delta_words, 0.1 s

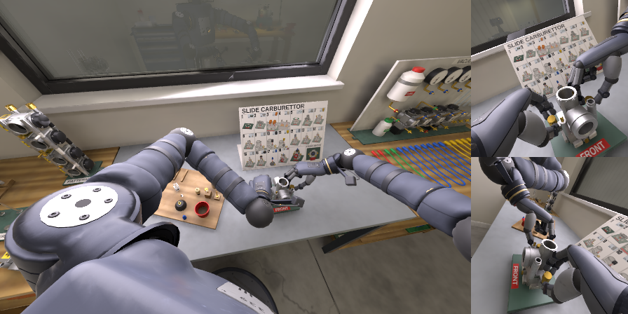R 229 546 333, -32 93 -18, -91 -24 35, 18, tips 13 31 124, 24 65 125, 6 64 125, -9 41 57, -22 41 51. L 130 546 315, 32 91 26, 8 24 -97, 15, tips 18 -31 123, 24 -62 125, 6 -60 123, -10 -43 56, -22 -42 51. Base. Head 32 48. Camera 632, 0 74 67, 100 0 0

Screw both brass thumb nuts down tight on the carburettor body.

R right 0 ccw 1 close 2t501501500i500498500m500498500r499499505l501499504 L right 0 ccw 1 close 15t499494499i500501500m500500501r500501505l501501504 B500500500
